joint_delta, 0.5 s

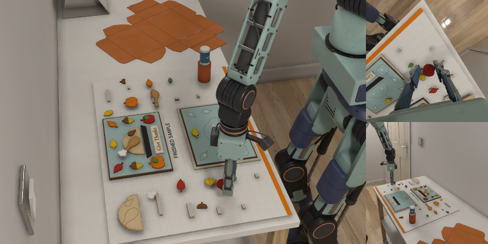R joints -27 46 6 107 -8 28 -119, 434 245 67, 0 0 -100, 38 92 0, 43. Torso joints 440. Base. Camera 711 1060 1018, -14 -74 -66, -98 20 -1

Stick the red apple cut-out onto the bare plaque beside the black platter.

R491452383614695437830494 B500500500
